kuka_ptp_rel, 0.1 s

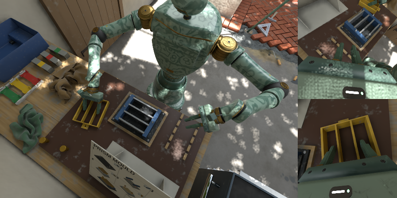R joints 84 48 -79 86 -138 53 18, 705 -265 37, 68 18 -71, 26 -97 0, 76. L joints 95 72 -71 111 -93 67 -37, 543 250 193, 42 -60 -68, -82 -57 -1, 24. Torso joints 240. Base. Camera 787 158 815, -38 -19 -91, -50 86 3

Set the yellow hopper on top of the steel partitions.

R: GRIP(35.9)
